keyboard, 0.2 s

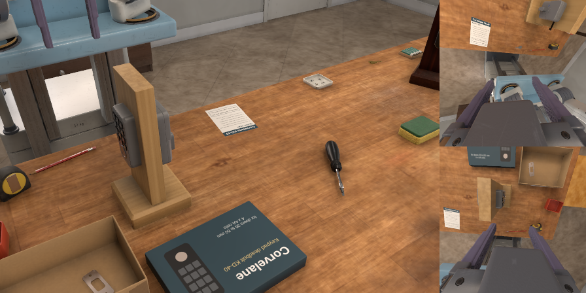R -252 257 661, -1 100 0, -86 0 -52, 68. L 1 186 953, -47 88 5, -62 -28 -74, 80. Camera 649, 0 60 80, 100 1 0

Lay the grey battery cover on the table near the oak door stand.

R> d32 f23 s4 L> a3 f27 s22 i3 q6 j10
